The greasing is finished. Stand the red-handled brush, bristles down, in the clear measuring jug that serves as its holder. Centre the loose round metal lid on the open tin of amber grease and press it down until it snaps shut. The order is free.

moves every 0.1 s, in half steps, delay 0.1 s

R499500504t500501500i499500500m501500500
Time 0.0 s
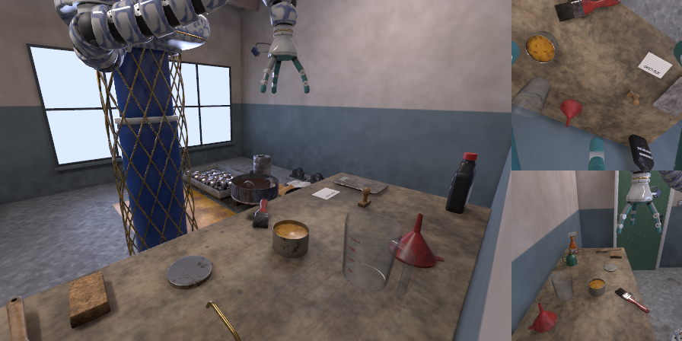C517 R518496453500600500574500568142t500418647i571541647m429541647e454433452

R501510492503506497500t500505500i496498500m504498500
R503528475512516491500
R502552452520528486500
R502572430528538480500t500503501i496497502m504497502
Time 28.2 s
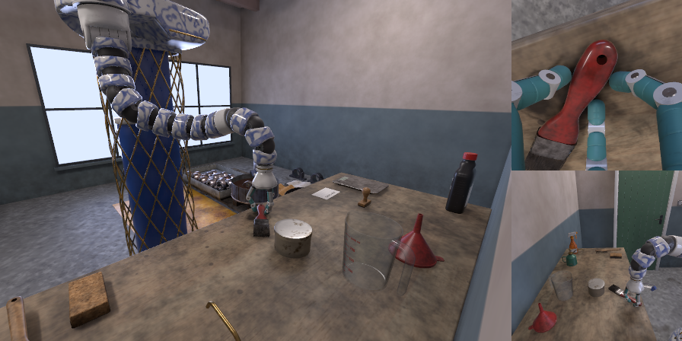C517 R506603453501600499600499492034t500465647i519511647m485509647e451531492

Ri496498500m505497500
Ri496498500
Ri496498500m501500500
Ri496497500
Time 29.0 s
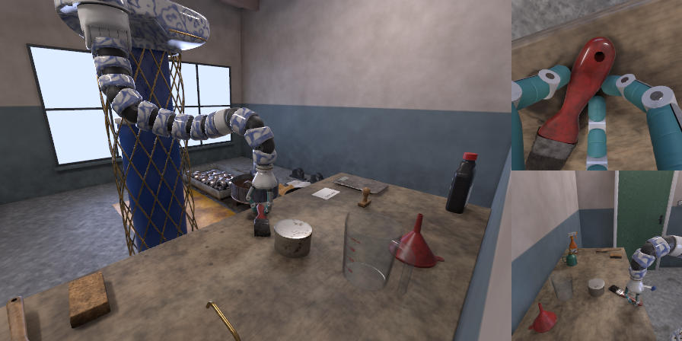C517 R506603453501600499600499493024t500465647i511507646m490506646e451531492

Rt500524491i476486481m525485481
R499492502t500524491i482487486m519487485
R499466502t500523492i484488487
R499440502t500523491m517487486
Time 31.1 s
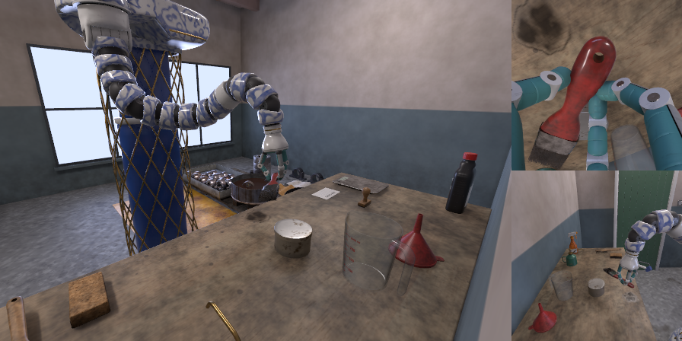C517 R520566442518598490592480466016t500466646i506505643m495504644e457513492

R604400429485562459500
R604404429486562457500
R602406429488562457500i489485490m514484487
R599408421489562454500
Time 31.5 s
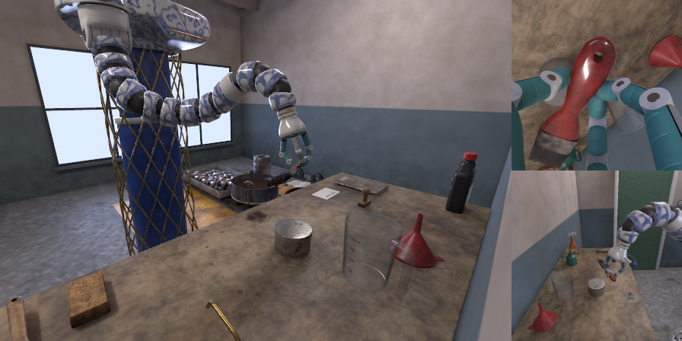C517 R537550430532591474570459441016t500466646i506505643m495504644e461507486

R595414419494560453500
R589420413499560451500
R583428411504556448500
R573436403509554446500
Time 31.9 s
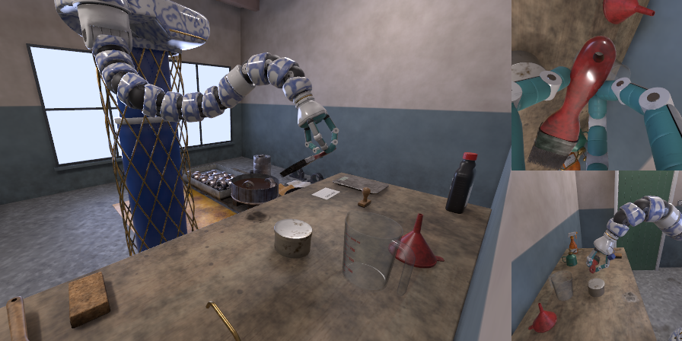C517 R554535414543580458530444423016t500466646i506504644m495504644e468501475

R566444400514550443500i490485491m513484488
R556456399521544442500
R546464395524540439500
R537470392527536437500
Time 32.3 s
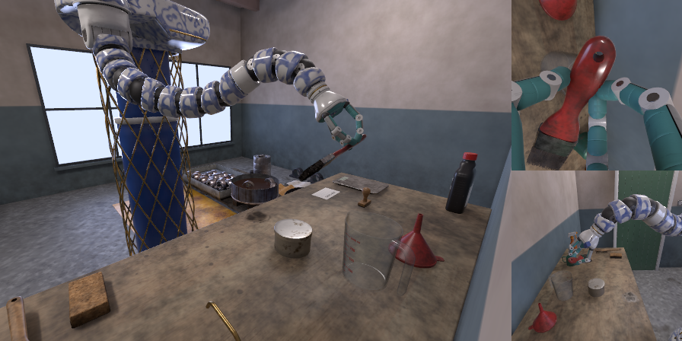C517 R563528400552571453497446416016t500466646i506504644m494504644e469499466

R532482394529532436500
R526488392531530437500t500524490i491485491m512484488
R524490392532528435500
R522492391531528437500
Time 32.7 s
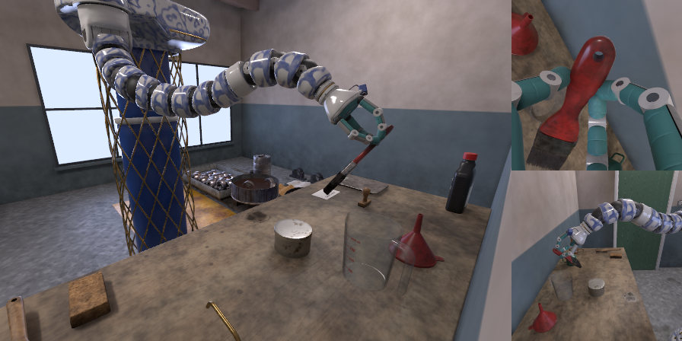C517 R568524383565559452466466412016t500466646i506504644m494504644e467500452

R522496397533526438500
R519496405529524443500t500525490i492485492m511484489
R517494417527520450500
R512496438518516462500
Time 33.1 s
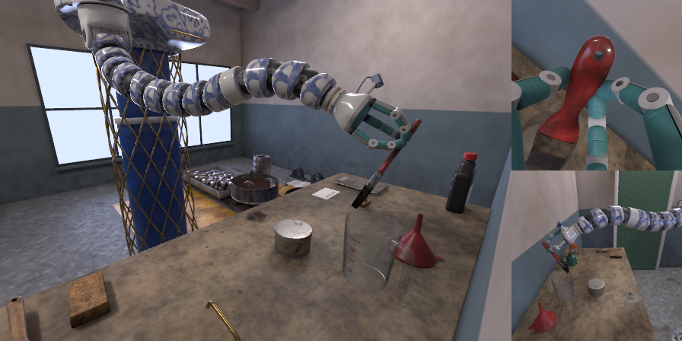C517 R572523366575545451447495415017t500466646i506504644m494504644e463501439

R507498464511510476500
hold
Rt500522491i495487494m507484491
Rt500518493i498490496m504487494
